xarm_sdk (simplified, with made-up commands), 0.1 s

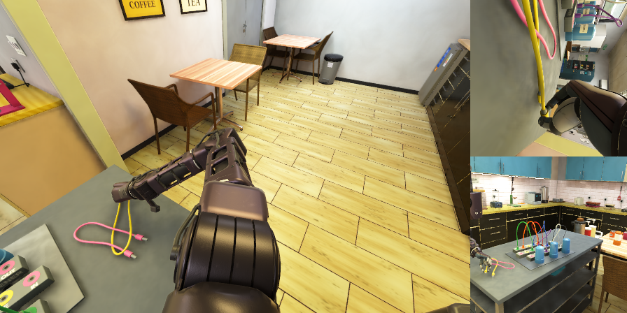R 477 -485 36, 35 -66 -66, 88 47 0, 3, tips 13 28 104, 14 50 105, 5 38 53, -8 35 47, -18 35 43. Base. Head -86 41. Camera 56 -88 593, 5 -75 -66, -100 -7 0
arm.set_servo_cartesian([477.0, -485.2, 35.8, 180.0, 48.5, 117.9])
arm.set_gripper_position(34)
arm.move_thumb(12.9, 28.4, 103.8)
arm.move_index(13.7, 50.0, 105.1)
arm.move_middle(5.5, 38.3, 52.6)
arm.move_ring(-8.1, 35.0, 47.5)
arm.move_little(-18.3, 34.6, 43.0)
base.move(0.0, 0.0, 0.0)
head.move(-85.9, 41.4)

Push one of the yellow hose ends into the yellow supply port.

arm.set_servo_cartesian([473.6, -481.4, 53.0, 180.0, 47.3, 116.9])
arm.set_gripper_position(0)
arm.move_thumb(13.9, 40.0, 100.0)
arm.move_index(15.4, 38.2, 101.0)
arm.move_middle(5.5, 38.3, 52.5)
arm.move_ring(-8.2, 34.5, 47.8)
arm.move_little(-18.0, 34.7, 42.9)
base.move(-0.1, 0.1, 0.0)
